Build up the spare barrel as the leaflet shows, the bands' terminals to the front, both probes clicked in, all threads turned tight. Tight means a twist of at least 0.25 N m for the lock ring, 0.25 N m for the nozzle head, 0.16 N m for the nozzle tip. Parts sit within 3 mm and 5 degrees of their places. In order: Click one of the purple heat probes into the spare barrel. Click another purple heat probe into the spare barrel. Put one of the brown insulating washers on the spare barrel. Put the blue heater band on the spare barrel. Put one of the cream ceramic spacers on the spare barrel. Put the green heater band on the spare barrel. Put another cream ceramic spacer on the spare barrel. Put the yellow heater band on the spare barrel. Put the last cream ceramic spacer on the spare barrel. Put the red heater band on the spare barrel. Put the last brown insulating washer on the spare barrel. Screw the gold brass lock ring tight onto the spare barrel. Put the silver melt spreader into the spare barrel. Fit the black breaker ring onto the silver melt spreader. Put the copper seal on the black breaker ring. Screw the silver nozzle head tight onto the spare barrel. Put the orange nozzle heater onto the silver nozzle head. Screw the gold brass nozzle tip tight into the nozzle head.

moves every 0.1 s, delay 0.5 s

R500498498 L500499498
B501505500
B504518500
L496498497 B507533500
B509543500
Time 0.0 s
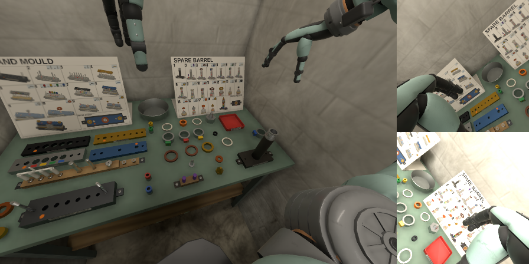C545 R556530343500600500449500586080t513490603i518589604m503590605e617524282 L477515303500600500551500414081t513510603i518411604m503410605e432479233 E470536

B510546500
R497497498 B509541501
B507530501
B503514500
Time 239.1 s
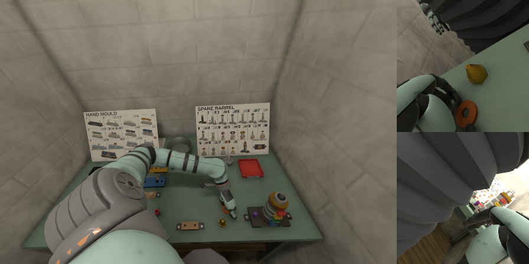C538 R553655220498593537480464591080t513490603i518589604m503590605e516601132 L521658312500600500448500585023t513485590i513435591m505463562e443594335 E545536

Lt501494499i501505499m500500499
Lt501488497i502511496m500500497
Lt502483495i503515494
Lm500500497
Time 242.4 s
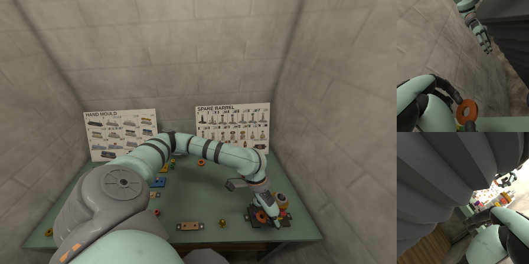C538 R553655220498593536480464591080t513490603i518589604m503590605e515601132 L545621292500600500437500577017t514481591i515441591m505462552e467583343 E545536

L518485526500496500500
L509492533500496499500
L501498532500497499500
L498500519
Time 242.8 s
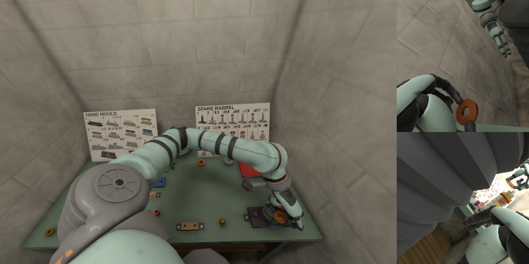C538 R553655220498593536480464591080t513490603i518589604m503590605e515601132 L555613290500600500433500574017t514481591i515441591m505462552e478578343 E545536

L498499506501499500500
hold
L500498498
L500499498500500500500
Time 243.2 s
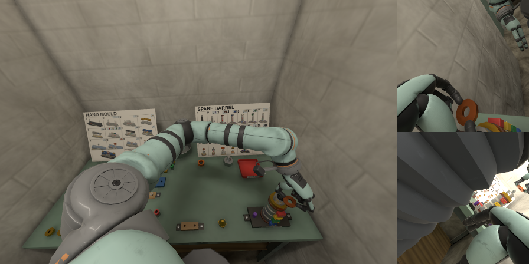C538 R553655220498593536480464591080t513490603i518589604m503590605e515601132 L562607300500600500429500571017t514481591i515441591m505462552e480573344 E545536

L500503499499500502500
L500507500499500503500
L500509499499500502500
L499509499
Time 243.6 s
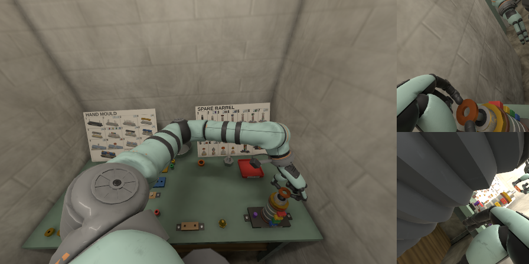C538 R553655220498593536480464591080t513490603i518589604m503590605e515601132 L562607305500600500428500569017t514481591i515441591m505462552e479573344 E545536

L499509499
L499509499
L499505499
hold
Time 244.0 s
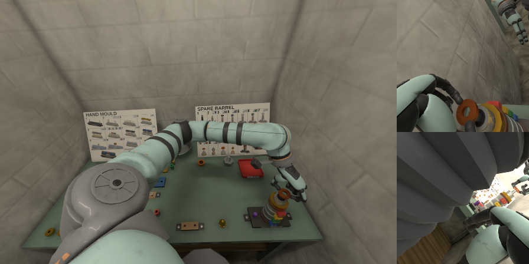C538 R553655220498593536480464591080t513490603i518589604m503590605e515601132 L562609305497600499428498569017t514481591i515441591m505462552e479573344 E545536

hold
Lt501491497i500508498
Lt500499500i500501500
Lt500501500i500499500
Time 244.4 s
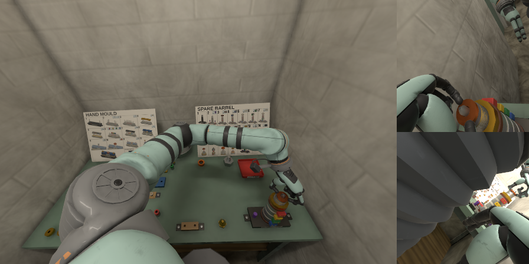C538 R553655220498593536480464591080t513490603i518589604m503590605e515601132 L562614304496600499428498569017t514481591i515441591m505462552e479576343 E545536

Lt500502500i501498500
Lt499503500i500497500
Lt500503500i500497500
Lt499507500i499494500m500501504
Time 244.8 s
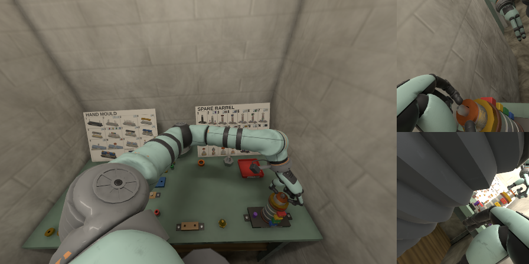C538 R553655220498593536480464591080t513490603i518589604m503590605e515601132 L562615304496600499428498569017t514481591i515441591m505462552e479577343 E545536

Lt499505500i499495500m500502506
L499499500i498497500m500501507
Lt500500499i499499500m500500505
Lm500500504
Lm500500503
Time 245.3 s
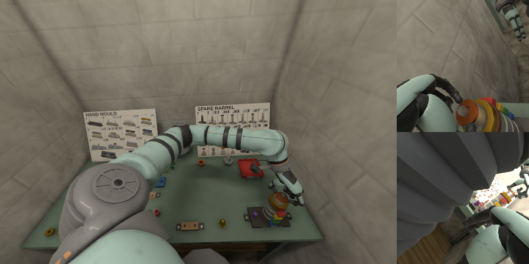C538 R553655220498593536480464591080t513490603i518589604m503590605e515601132 L562615304496600499428498569022t514484591i515438591m505462552e479577343 E545536

hold
hold
L500485500
L501472500
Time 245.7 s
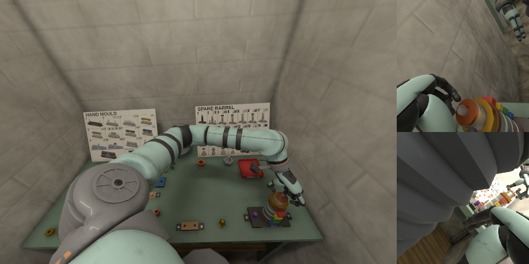C538 R553655220498593536480464591080t513490603i518589604m503590605e515601132 L562615304496600499428498569028t513489591i513433591m505464559e479577343 E545536

L501468500
L500471500
L500482499
L499493499
